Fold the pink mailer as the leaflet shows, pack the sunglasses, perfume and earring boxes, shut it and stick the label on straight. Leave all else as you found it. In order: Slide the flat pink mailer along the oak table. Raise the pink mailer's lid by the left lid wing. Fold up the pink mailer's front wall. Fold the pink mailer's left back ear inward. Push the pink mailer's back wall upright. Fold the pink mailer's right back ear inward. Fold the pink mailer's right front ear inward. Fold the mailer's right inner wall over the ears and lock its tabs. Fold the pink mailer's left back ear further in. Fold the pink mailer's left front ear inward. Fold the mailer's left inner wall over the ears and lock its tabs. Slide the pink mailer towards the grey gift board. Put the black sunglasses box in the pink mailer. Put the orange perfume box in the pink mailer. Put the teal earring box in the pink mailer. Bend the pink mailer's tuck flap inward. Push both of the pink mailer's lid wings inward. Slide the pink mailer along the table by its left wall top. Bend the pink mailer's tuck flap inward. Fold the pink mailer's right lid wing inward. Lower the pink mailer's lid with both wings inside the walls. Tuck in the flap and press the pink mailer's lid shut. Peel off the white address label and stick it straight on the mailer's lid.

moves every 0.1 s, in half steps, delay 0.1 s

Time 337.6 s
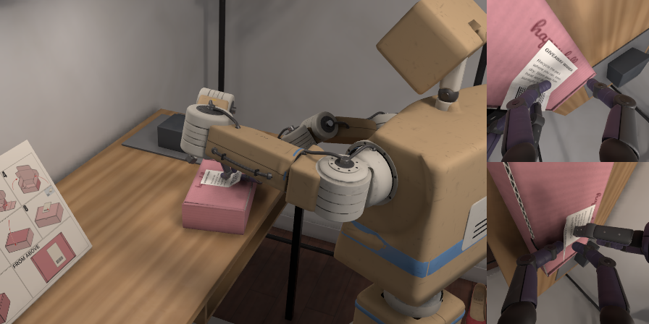C529 R504700582440566545430429509012t500486646i500514646e600667581 L487700590498583556434457562058t500539646i500465646e488627498

R504494500t500501500 Li500478501
Rt500500499
Rt500499500 Li500477501
Rt500493500i500506500
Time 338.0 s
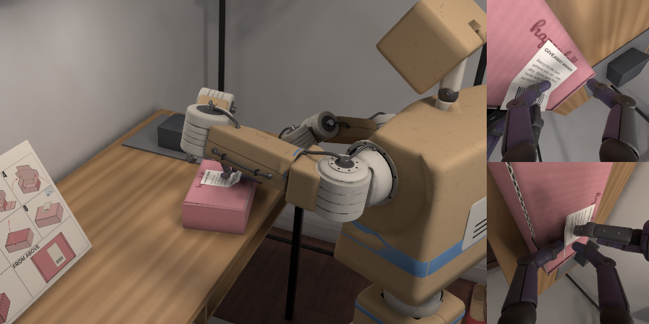C529 R505700582440566545430429509012t500486646i500514646e600667581 L487700590497583556434456562058t500539646i500464646e488627498

R506496500t500486500i500514500 Li500477501
R511492500e501498503 Li500476501
R518486498t500492500
R522480500
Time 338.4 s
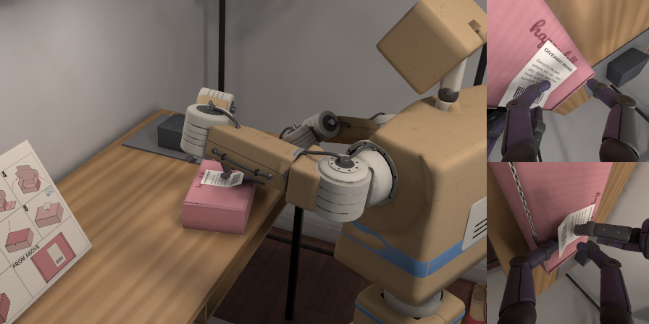C529 R506699582439565545430429509036t500473646i500526646e601667581 L487699590497583556434456562058t500539646i500464647e488627498

R522478510 Li500475500
R520476527501500503500 L503516497
R519472552502500507500 L505502498
R520468572501500509500 L510484497i500474500
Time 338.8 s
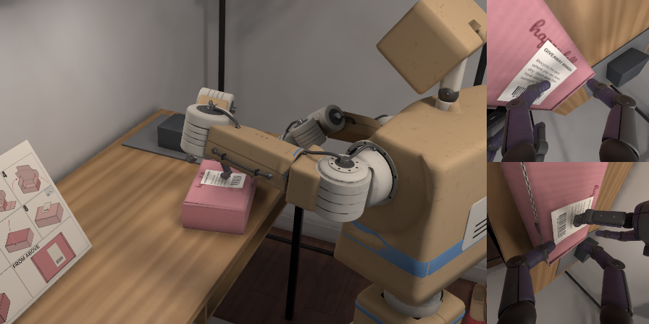C529 R509695584439565545431429509040t500472646i500528646e603669582 L487699590497583556434456561059t500539646i500464647e488627498

R520466583501500509500 L528466494
R519466578501502509500 L544458491i500484498
R517468567503502510500 L546478492i500506499
R513476550502500507500 L539508493i500519500
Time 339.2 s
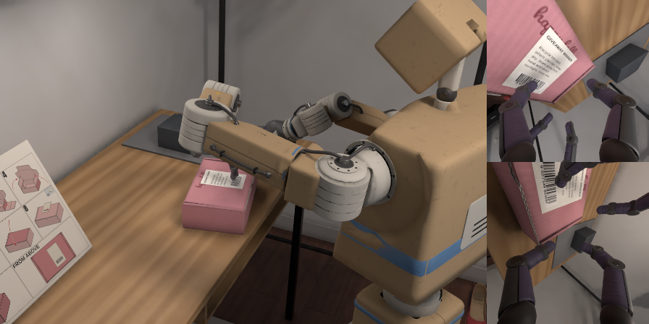C529 R513688602435560546436424509040t500472646i500528646e612669592 L493693589496583556435456561083t500539646i500440647e487623497

R508486529 L526522495i500520500
L514516497i500514500
L510512497
L508512497
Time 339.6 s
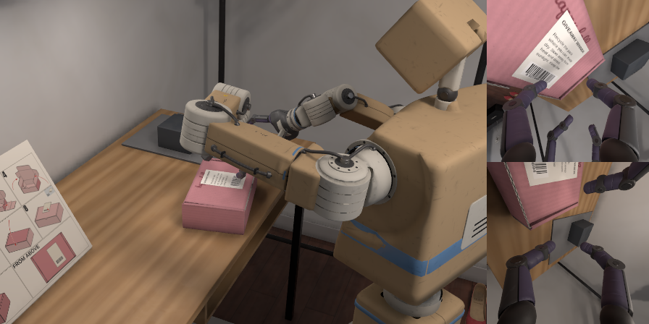C529 R514686607433559546438422509040t500472646i500528646e613668594 L497697588496583556435456561063t500539646i500459647e488625497

L508514497
L505514498
L503512499
L498512499
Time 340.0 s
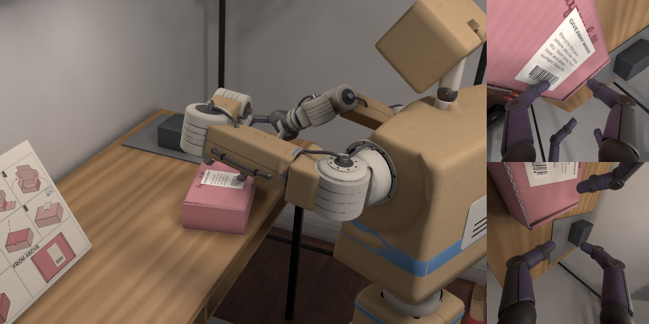C529 R514686607434559546438422509040t500472646i500528646e613668594 L498700588497583556435456562058t500539646i500464646e488627498

L496510500i500497501
L491510501
L491510501i500495502
L490506498i500494502
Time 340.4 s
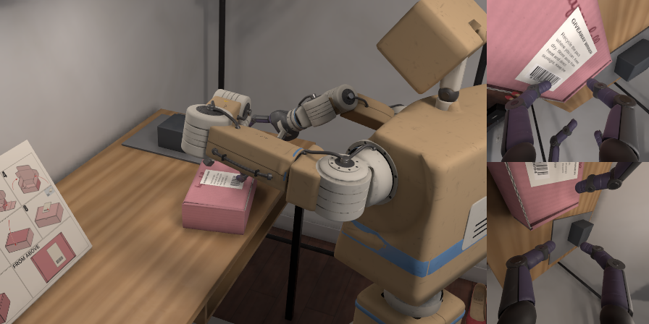C529 R514686607434559546438422509040t500472646i500528646e613668594 L498700588498583556435456562057t500539646i500465645e488628498

L492490499e501492503
L491472495i500493502e501478498
Re500490506 L491456479
L484446458i500501500
